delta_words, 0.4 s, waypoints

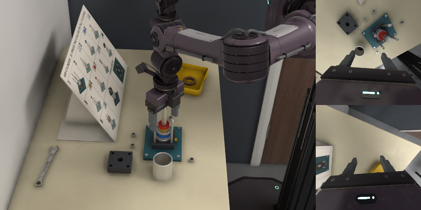R 47 1061 1588, 0 100 0, 92 0 38, 70. L 34 969 1072, 0 100 1, 69 0 72, 80. Base. Camera 1995, 1 65 76, 100 -2 0

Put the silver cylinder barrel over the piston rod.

R right 0 tipaway 0 L left 1 down 61 near 56 ccw 36 B500500500
